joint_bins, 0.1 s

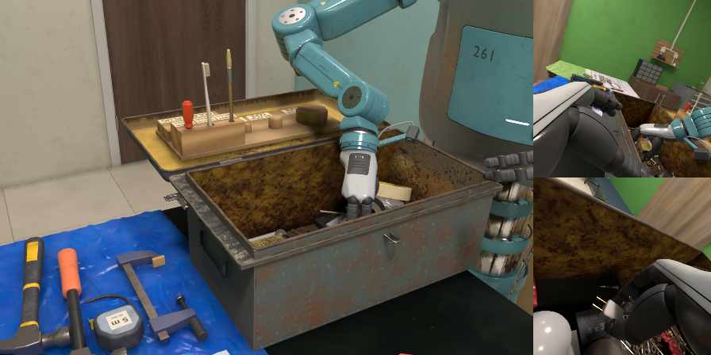R joints 71 30 -94 104 33 -51 61, 474 -18 832, -1 10 -99, 84 54 5, 19, tips 15 29 124, 21 63 125, 4 63 125. L joints -9 27 13 134 81 -58 28, 377 159 1005, 1 -92 -39, -99 4 -12, 96, tips 15 12 123, 21 -106 124, 4 -106 125. Torso joints 308. Base. Camera 1090 452 1321, -58 -68 -45, -77 64 2

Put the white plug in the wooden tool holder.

133 128 127 127 139 129 121 11 128 128 128 128 128 128 128 128 128 128 128 128 128 128 128 128 255 128 128 128 128 128 128 128 128 128 128 128 128 128
